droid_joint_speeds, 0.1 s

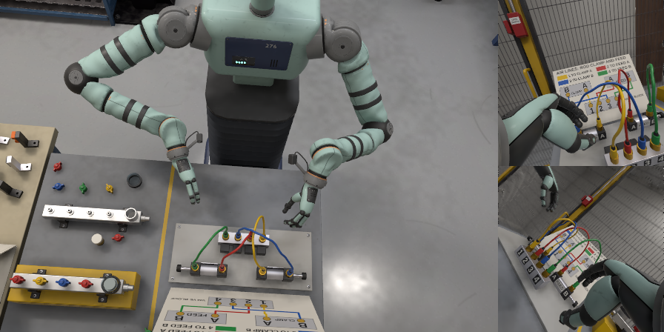R joints 42 69 -69 133 3 -59 105, 440 -160 983, 48 20 -86, 80 31 52, 55, tips 13 6 104, 18 73 105, 3 73 105. L joints 34 38 -26 120 50 -83 97, 513 112 1053, 25 -53 -81, -97 -20 -16, 21, tips 12 -22 105, 18 -56 105, 3 -57 105. Torso joints 320. Base. Camera 859 -43 2120, -42 4 -91, -5 100 6

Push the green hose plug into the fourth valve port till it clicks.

[-0.20, 0.21, 0.24, 0.10, 0.29, 0.08, 0.46, 0.32, 0.000, 0.000, 0.000, 0.000, 0.000, 0.000, 0.000, 0.000, 0.000, 0.00, 0.00, 0.00, 0.00, 0.00, 0.00, 0.00, 0.73, 0.000, 0.000, 0.000, 0.000, 0.000, 0.000, 0.000, 0.000, 0.000, 0.000, 0.000, 0.000, 0.00]
